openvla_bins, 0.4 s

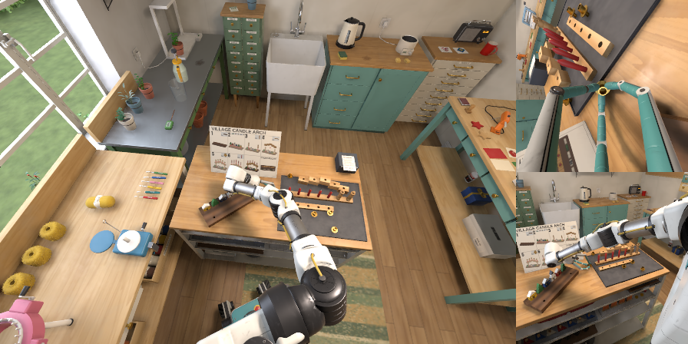R 99 117 1303, 76 38 52, -65 41 65, 13, tips 0 -12 199, 12 6 201, -12 6 200. Base. Camera 1174, 1 -56 -83

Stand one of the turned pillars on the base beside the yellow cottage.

128 123 120 130 123 133 1 128 128 128 128 128 128 128 128 128 128 128 128
